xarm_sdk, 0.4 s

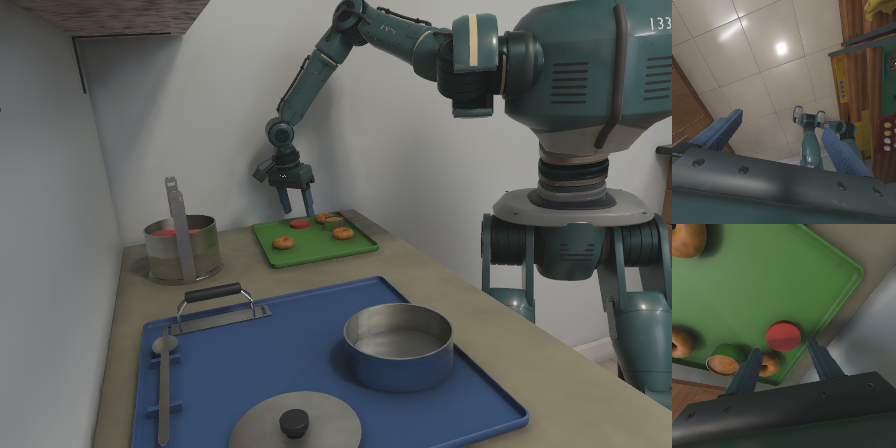R -139 -624 47, -20 8 -98, -38 -93 0, 62. L 380 374 241, 0 0 -100, 0 -100 0, 110. Base. Camera 1015 -265 388, -93 -21 -30, -20 98 -7
right.set_servo_cartesian([-138.7, -623.9, 47.2, 179.8, 12.2, -22.4])
right.set_gripper_position(480)
left.set_servo_cartesian([380.2, 374.0, 240.9, 179.9, 0.0, 0.0])
left.set_gripper_position(850)
base.move(0.0, 0.0, 0.0)

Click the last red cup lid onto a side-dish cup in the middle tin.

right.set_servo_cartesian([-138.2, -625.9, 19.4, 179.7, 12.3, -22.4])
left.set_servo_cartesian([380.2, 373.5, 241.2, 180.0, 0.0, 0.1])
base.move(0.1, 0.0, 0.0)
